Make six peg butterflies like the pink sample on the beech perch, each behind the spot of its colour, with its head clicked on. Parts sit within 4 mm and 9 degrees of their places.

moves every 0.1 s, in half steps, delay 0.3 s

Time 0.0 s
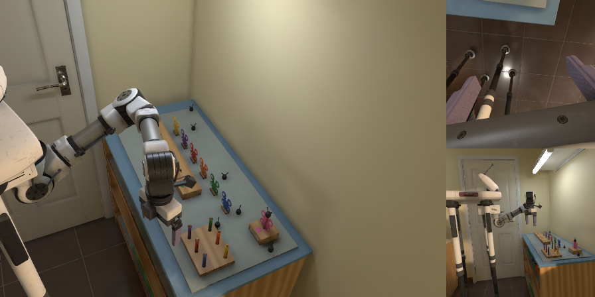C541 R480710399500600500573500432110e449669480

hold
B502502498
B507507493
B514514486
B522521479
B529528472
B535533466
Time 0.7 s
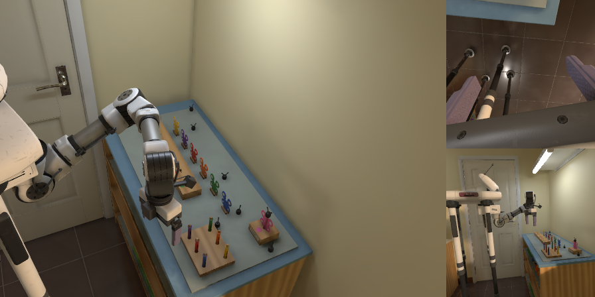C541 R480710399500600500572500431110e450669482

B539536462
B542539460
B543540458
B544541457
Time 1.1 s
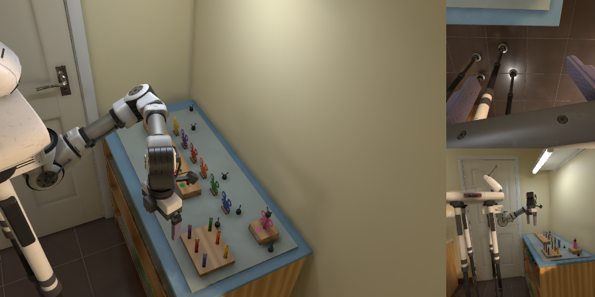C541 R481710405500600500565500424110e458669490

B543540458
B540537461
B536533465
B530529470
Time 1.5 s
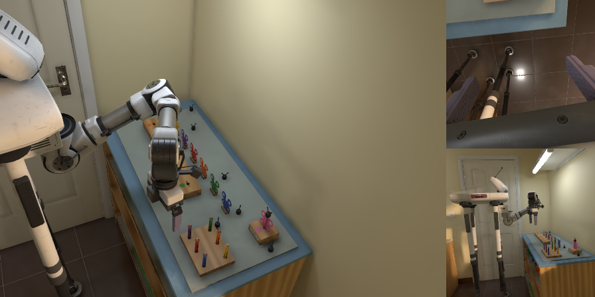C541 R482710413500600500556500417110e470669500

B524524476
B518517483
B511510490
hold
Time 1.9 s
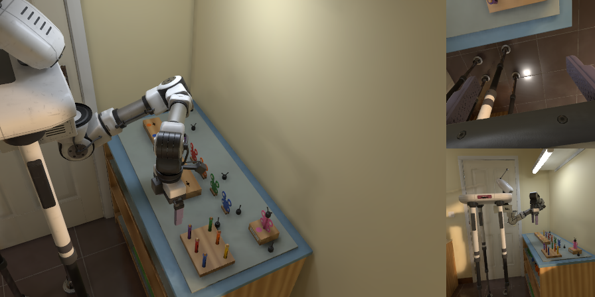C541 R484710418500600500548500412110e480669506

hold
hold
hold
hold
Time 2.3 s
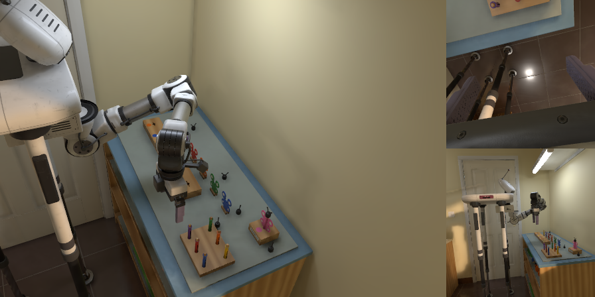C541 R485710419500600500547500412110e482669507

hold
hold
R505496507500494500460
R512494514500488500460
R521502526500480500460
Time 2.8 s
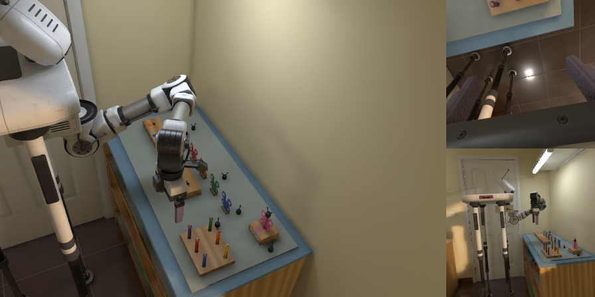C541 R485710419500600500547500412110e482669507

R530516536500472500500
R537530544500466500460
R540536548500462500460
R539538550500460500460
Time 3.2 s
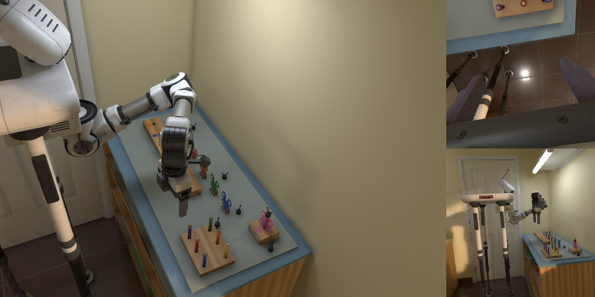C541 R489710424500600500558500419082e480669512

R541540551500460500460
R541540551500462500473
R541540551500462500500
R541540551500460498500
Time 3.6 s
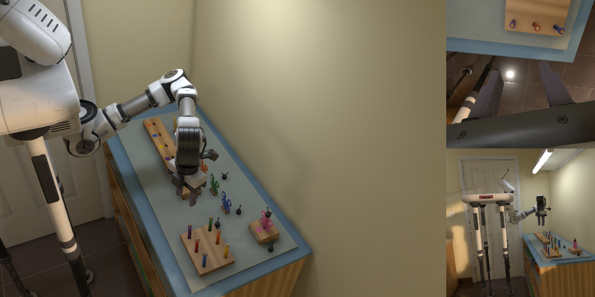C541 R497718434500600500578500438033e478672521

R539540550500460500500
R539540550500460500500
R541540551500462500500
R542540549500462498500
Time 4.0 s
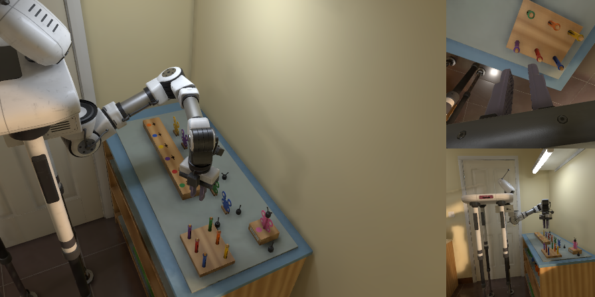C541 R505726445500600500592500462021e474675529

R541538551502460498500
R539538550500460500500
R541540551500460500500
R541540551500462500500
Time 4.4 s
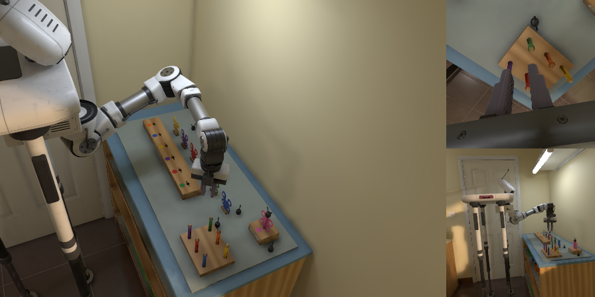C541 R513735455500600500599500489021e472678535

R541540551500462500500
R539540550500460500500
R540540548500460498500
R538542546500464498500
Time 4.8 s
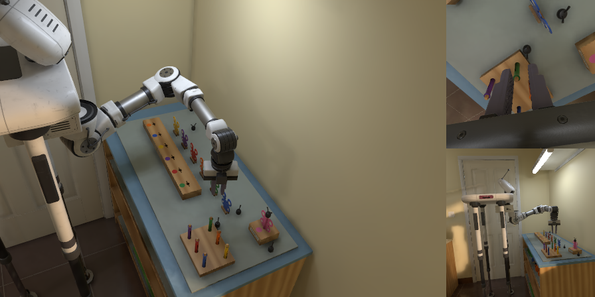C541 R521743465500600500599500517021e470681539

R533544541500470500500
R523544529500478500500
R512538514500488498500
R503524505
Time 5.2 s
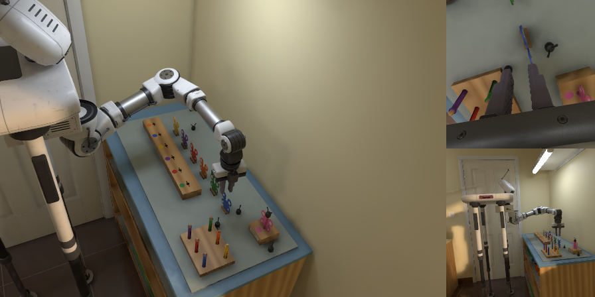C541 R529752475500600500591500541021e469685541

hold
hold
hold
R496514499502500502500
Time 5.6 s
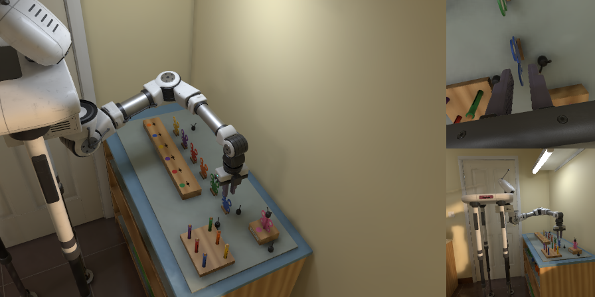C541 R530757477501600500589499546021e469687542

R494530501
R494548501
R498556500
R500552500
R500542500
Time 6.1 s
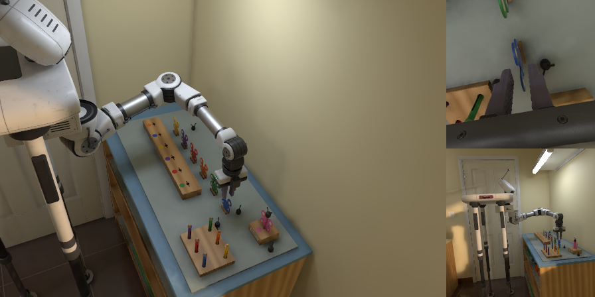C541 R530762477500600500589500546021e470690542

R500524500
hold
hold
R500498500500500500480
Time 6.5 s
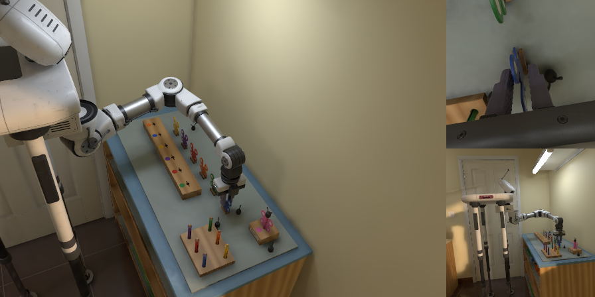C541 R529771476499600500589500546021e471694542

hold
hold
hold
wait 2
R500498500
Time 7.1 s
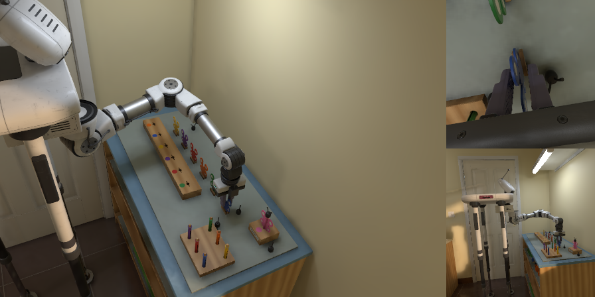C541 R529771476500600500589500546006e471694542

R500484500
R500462500
R500436500
R498418502
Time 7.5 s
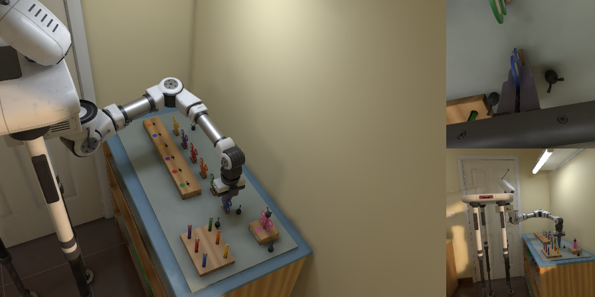C541 R529770476500600500589500546002e471693542

R487408516
R473412534
R454442560
R438478580
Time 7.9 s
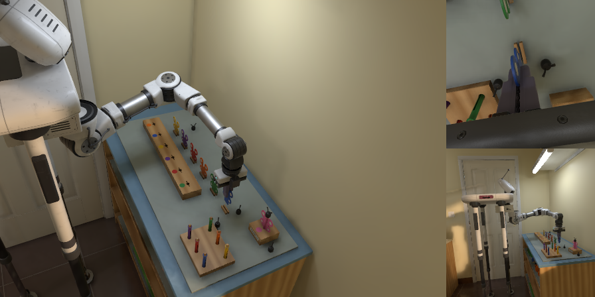C541 R529755478500600500589500546002e468685543

R430500591
R428506592
R428508592
R430508592
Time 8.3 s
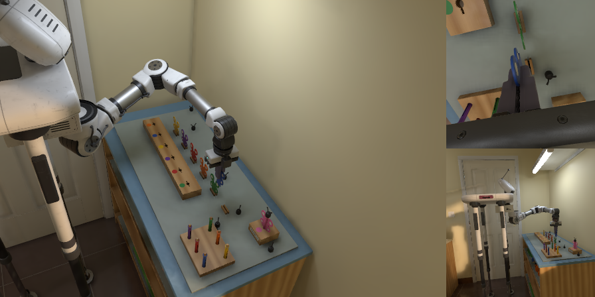C541 R517747492500600500589500546002e453681554

R430508592
R430508592
R428508590
R428508590
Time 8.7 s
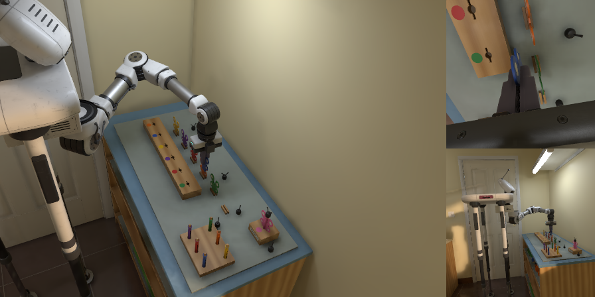C541 R503749511500600500589500546002e432681566

R428508592
R430506592
R428506592
R428506592500502502500
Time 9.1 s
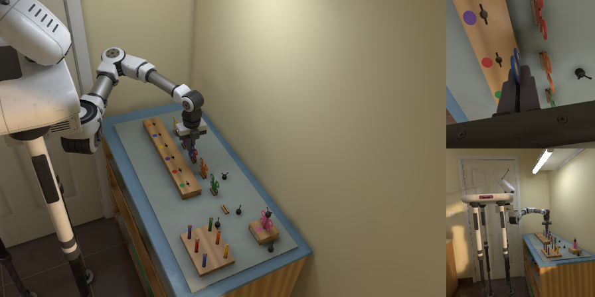C541 R488750530500600500589500546002e408684571

R428508592
R430508591
R430508591
R430508591
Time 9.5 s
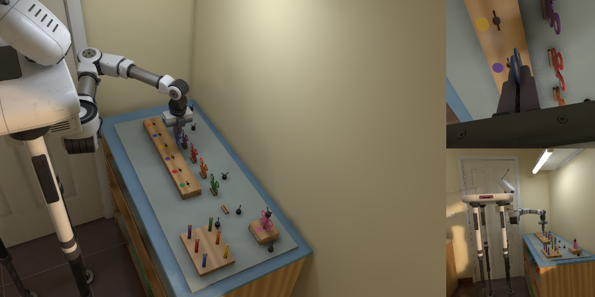C541 R473751548500600500589500545002e386686570

R433512583
R443518573
R462526548
R481532523
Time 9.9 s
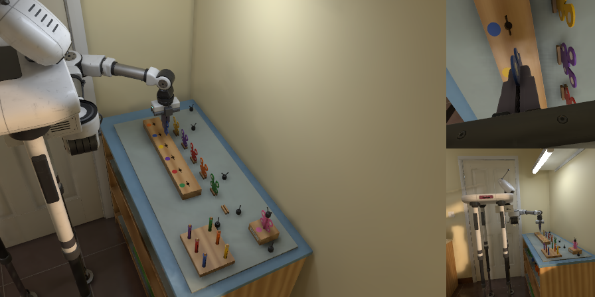C541 R459753566500600500589500545002e369690566

R495524507
hold
hold
hold
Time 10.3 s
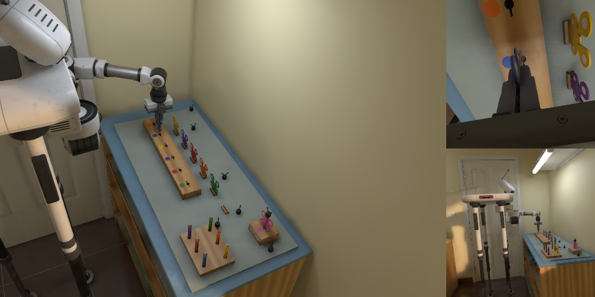C541 R454759573500600500589500545002e365693564

R505506497
R507512493
R505518495
R502520498
R500526500
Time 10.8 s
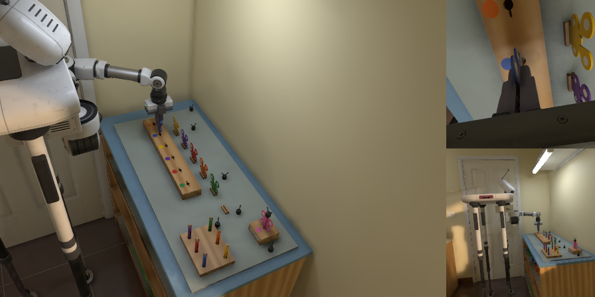C541 R455760573500600500589500545002e365693565

R500528500
R500522500
hold
hold
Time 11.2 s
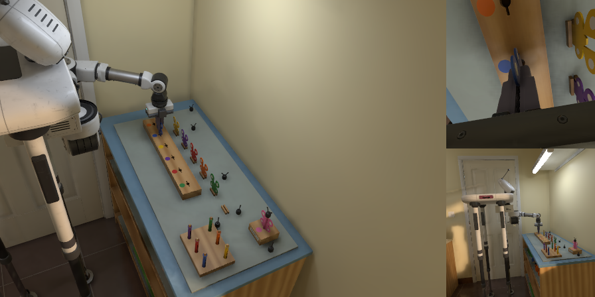C541 R455765572500600500589500545002e366696565

hold
R500500500500500500518
hold
hold
hold
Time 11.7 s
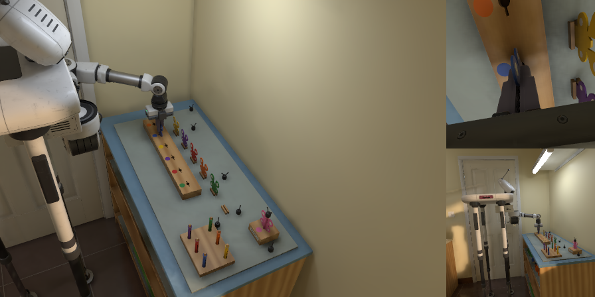C541 R455766572500600500589500545002e366696565

hold
hold
R500492500
R500478500
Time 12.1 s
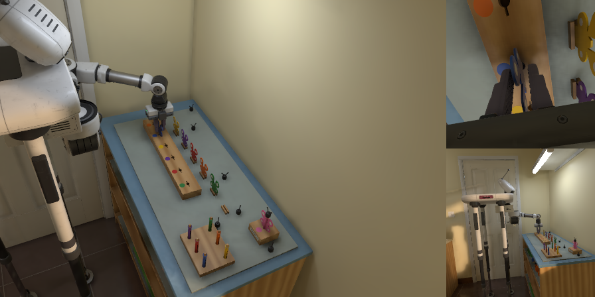C541 R455766572500600500589500545020e366696565

R500456500
R502434498
R522430494
R554442484
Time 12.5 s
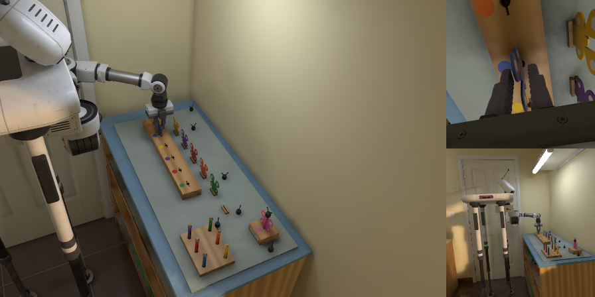C541 R455761572500600500589500545020e366694565

R582466477
R597490474
R595510473500498500500
R586520476
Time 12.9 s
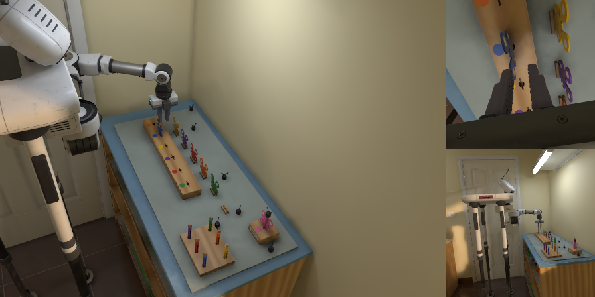C541 R464750570500600500589500545020e375688567

R565526482
R537532489498500498500
R515526497
hold
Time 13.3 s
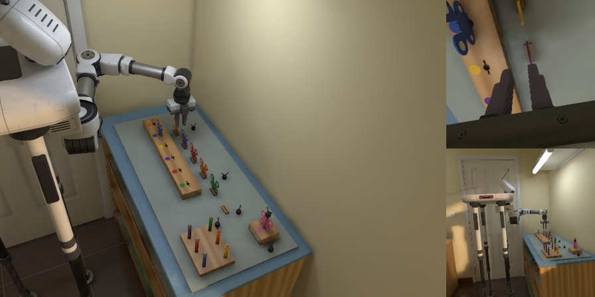C541 R481753565499600500589501546020e392688572

R500504500
hold
hold
R500512500
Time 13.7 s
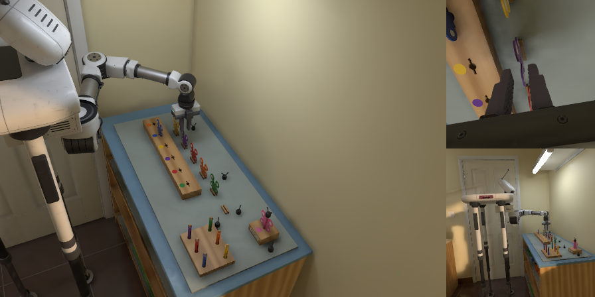C541 R483756564500600500589500546020e394691572

R500526500502500498500
R500546500e501528504
R498556502
R500556502
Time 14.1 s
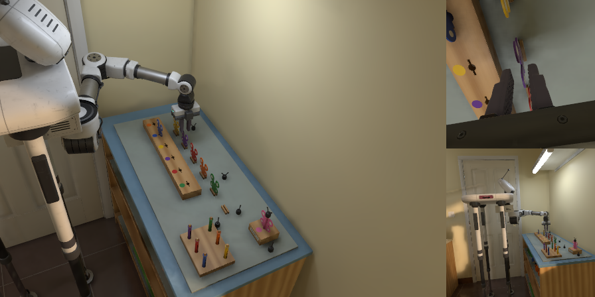C541 R483759564501600500589499546020e394692572

R500544502
R500526500
hold
hold
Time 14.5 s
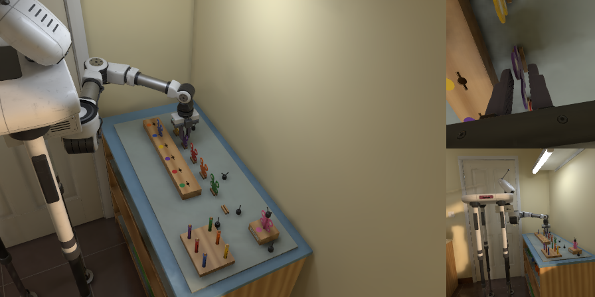C541 R483770564501600500589499546020e394698573

R500498500500500500480
hold
R500500500
hold
R500498500
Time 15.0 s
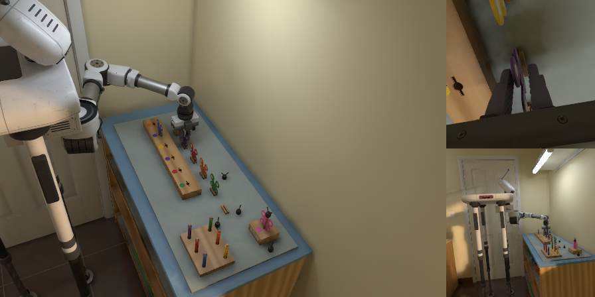C541 R483771564501600500589499546018e394698573

R500482500
R499464496
R493450474
R483446450
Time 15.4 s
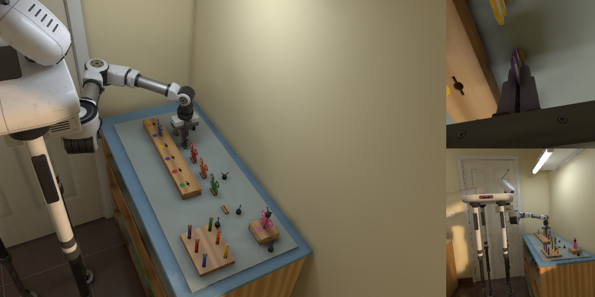C541 R483770564501600500589499546002e394698573

R474454422
R469466405
R468480402500502502500
R470488411
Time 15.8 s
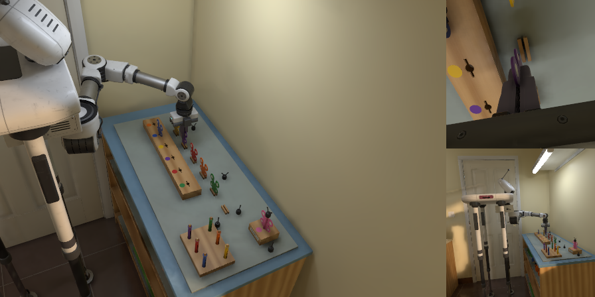C541 R481760558501600501589499546002e392691572

R479504437
R488518465
R496518487
hold
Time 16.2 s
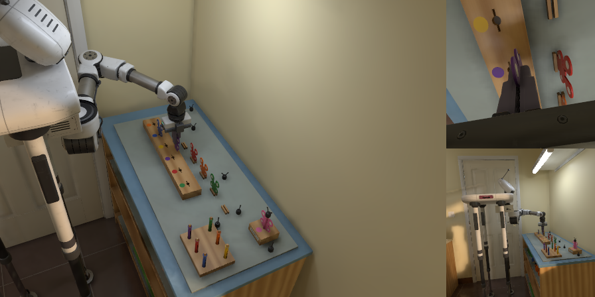C541 R474756539501600501589499545002e391688571

R500500500
hold
R500502500
R498508500
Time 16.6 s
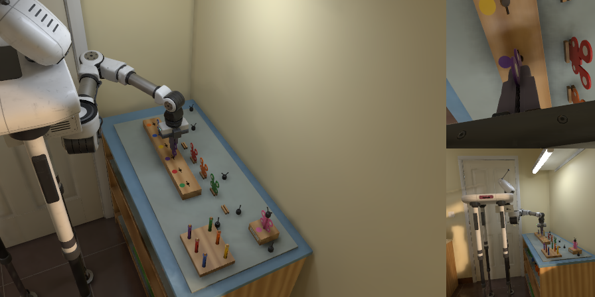C541 R474759536500600500589500545002e392689572

R496514499
R496518501
R498520502
R500524500
R500526500
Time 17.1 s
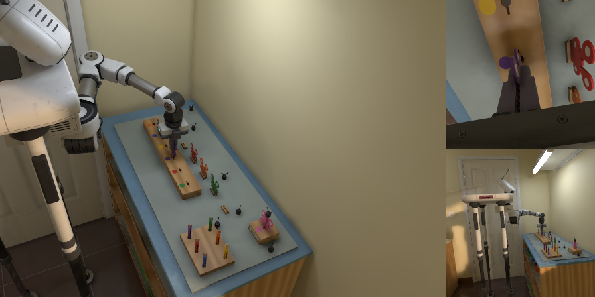C541 R473761536500600500589500545002e391690572

R500518500
hold
hold
R500500500500500500518
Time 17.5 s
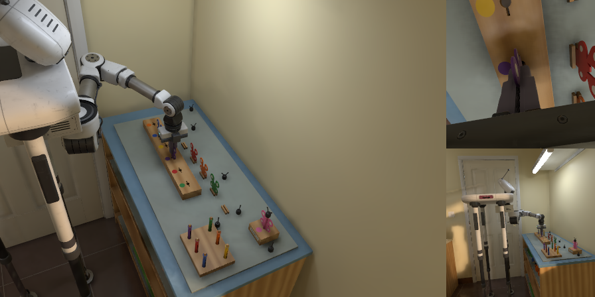C541 R473766536500600500589500545002e392692572

hold
hold
hold
hold
hold
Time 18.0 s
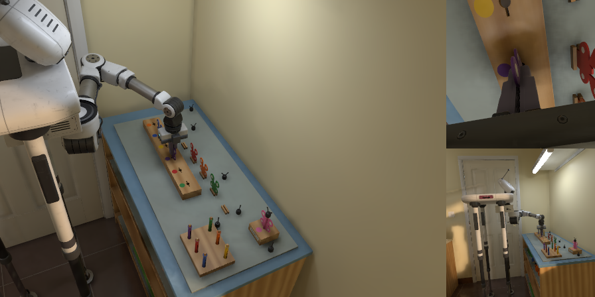C541 R473766536500600500589499545012e392692572

R500498500
R500482500
R502460500
R505434497
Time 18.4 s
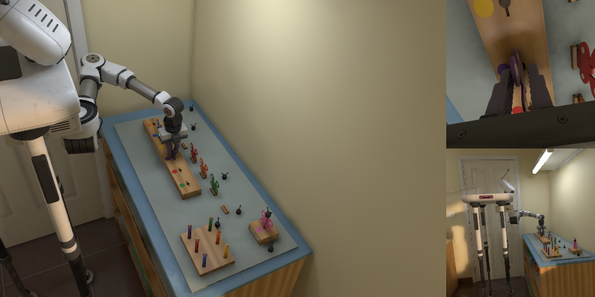C541 R473766536500600500589499545020e392692572

R514420492498500500500
R545434478
R578462462
R601492452
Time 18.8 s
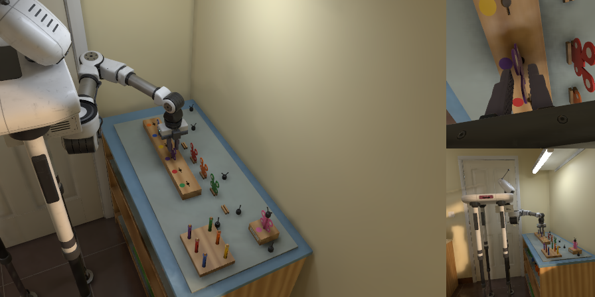C541 R474756535501600500589499545020e392686571

R605512451
R599522452
R587526458500498498500
R562528471
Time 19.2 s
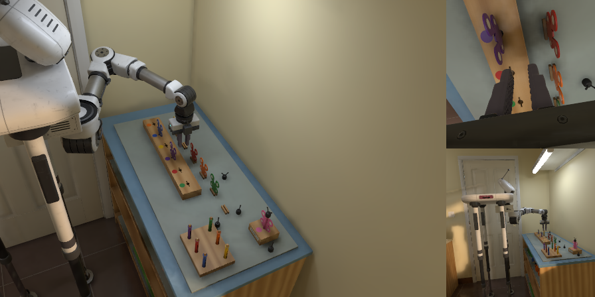C541 R490750528500600500589500545020e414684570

R536528484
R513520494
R504508499
hold
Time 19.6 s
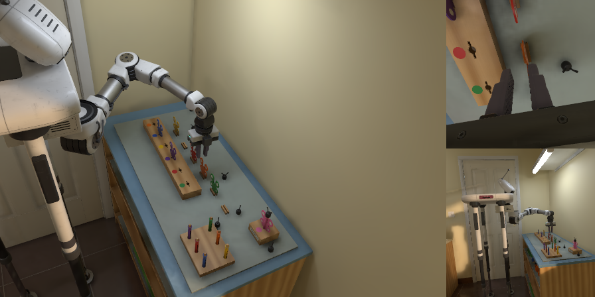C541 R505755521500600500589500546020e430687568

hold
R500512500
R500528500
R500546500e507530503
R500556500
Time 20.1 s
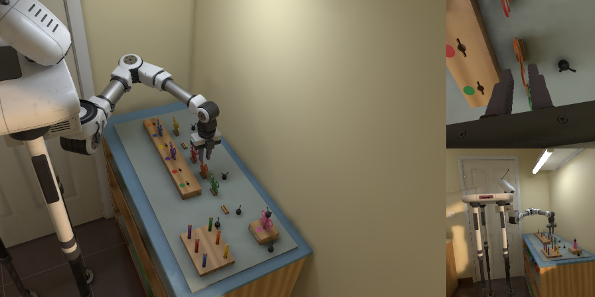C541 R506757520501600500589500546020e430687568

R500554500
R500542500
R502524500
hold
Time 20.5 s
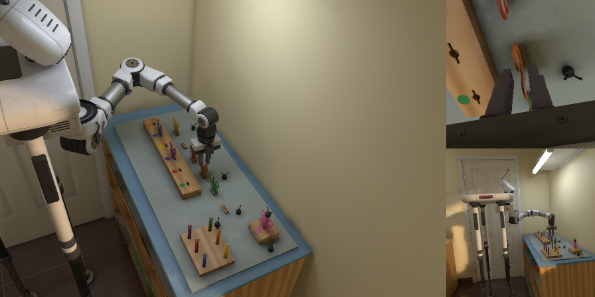C541 R506767520501600500589500546020e431693568

hold
R500500500500500500480
hold
hold
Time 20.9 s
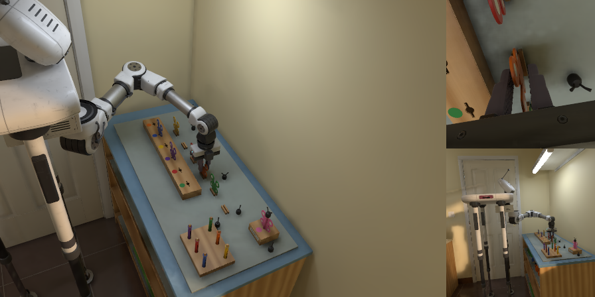C541 R506771520501600499589500546020e432695569

hold
hold
hold
R500496502
R500482502
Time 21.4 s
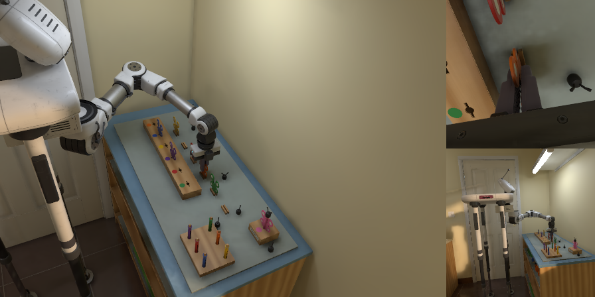C541 R506771520501600499589500546003e432695569

R500464500
R500440498
R500420500
R490408510
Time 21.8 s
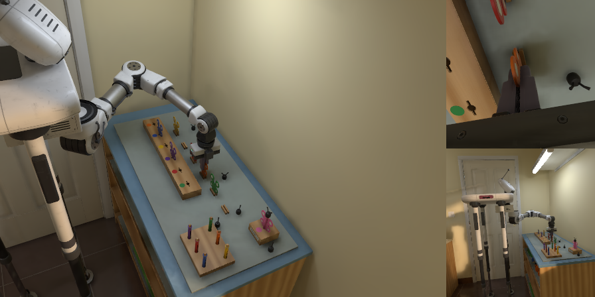C541 R506768520500600499589500546002e431693568

R477408524
R456430549
R440458570
R429480582
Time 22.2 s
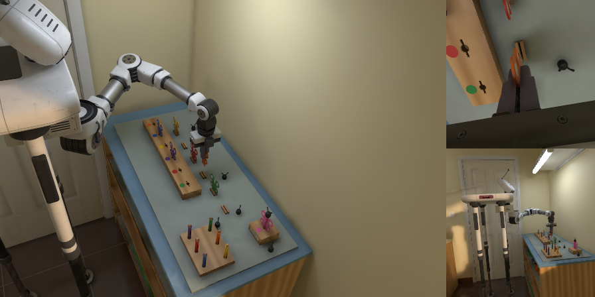C541 R504750523501600500589499546002e426684568

R425488585
R425492585
R427492584
R427492584
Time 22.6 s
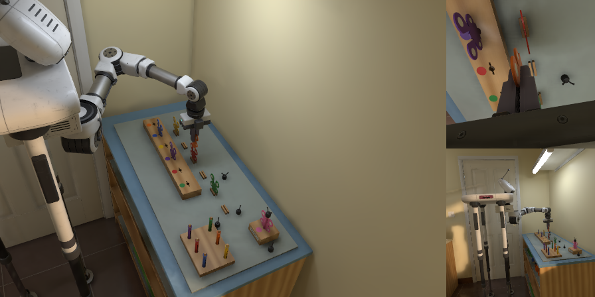C541 R491744538501600500589499546002e406683571

R427492586500502502500
R427492586
R427492586
R425490584
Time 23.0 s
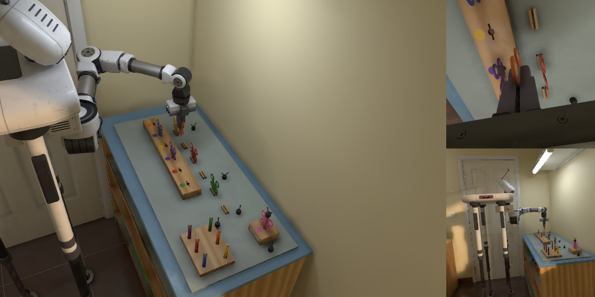C541 R476742555501600500589499546002e387685570

R425490584
R427492584
R429498584
R434520577
